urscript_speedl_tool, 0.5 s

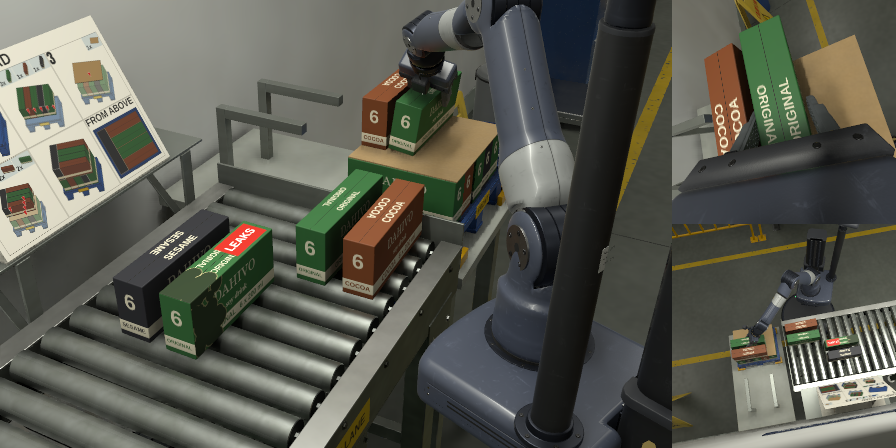R 204 660 1620, 15 79 60, 88 17 -45, 63. Base. Camera 1699, 0 52 85, 100 0 0

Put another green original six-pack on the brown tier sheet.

speedl(in_tool([0.040, -0.007, -0.048, -0.01, 0.00, -0.01]), a=5)
rq_move(109)
set_base([0.000, 0.000, 0.000])
